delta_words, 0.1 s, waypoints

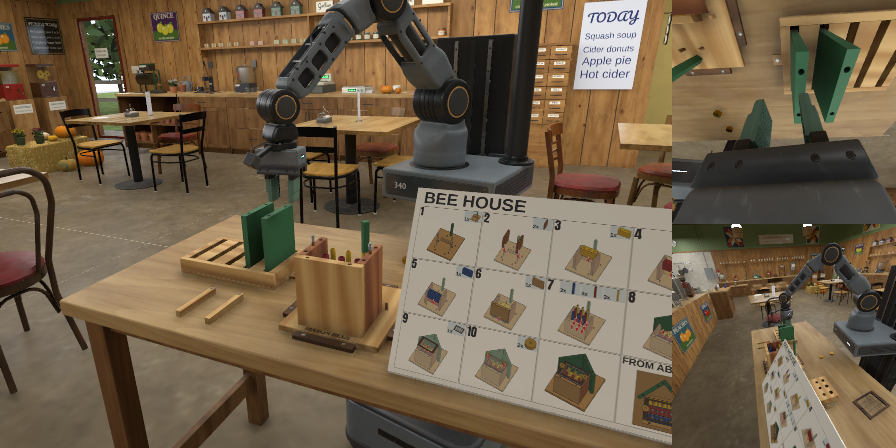R -122 272 981, 0 100 -1, -96 0 29, 36. Base. Camera 468, -1 33 94, 100 3 0

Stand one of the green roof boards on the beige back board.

R left 14 down 7 away 17 cw 7 B500500500
